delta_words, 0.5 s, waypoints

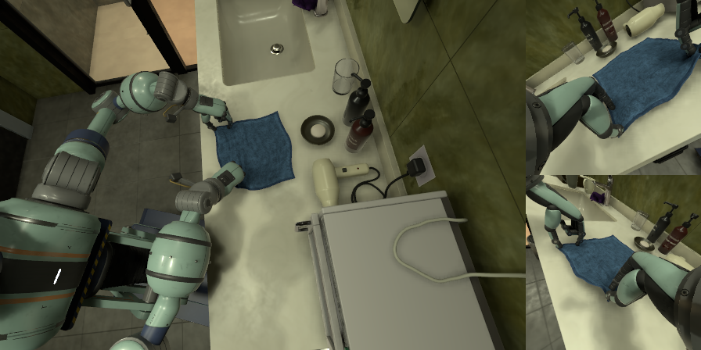R -182 732 246, -17 97 18, 72 0 69, 0, tips 17 39 123, 17 56 124, 6 45 63, -10 43 55. L -224 758 435, 1 100 -10, -100 0 -10, 21, tips 15 -21 124, 15 -71 125, 6 -44 74, -10 -40 66. Camera 774, -10 94 32, 99 11 0

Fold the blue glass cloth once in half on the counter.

R right 0t499508498i501494497m500499501r500500500 L right 4 down 4 tipaway 0 close 9t500493500i500506500m499500500r500500500
